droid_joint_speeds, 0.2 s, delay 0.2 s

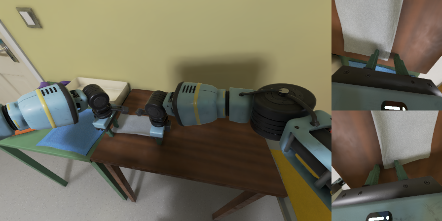R joints 111 3 -107 74 87 -72 -8, 527 23 834, 7 -1 -100, 98 -17 7, 42. L joints 104 40 -95 85 81 -75 -54, 567 242 834, 6 -1 -100, -98 18 -7, 42. Torso joints 426. Base. Head 0 45. Camera 183 -1 1339, 71 0 -70, 0 -100 0

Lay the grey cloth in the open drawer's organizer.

[-0.02, -0.02, 0.02, -0.11, 0.01, 0.00, -0.09, 0.65, 0.00, -0.06, 0.01, -0.10, 0.02, -0.02, -0.05, 0.65, 0.000, 0.000, 0.000, 0.00, 0.00, 0.00]
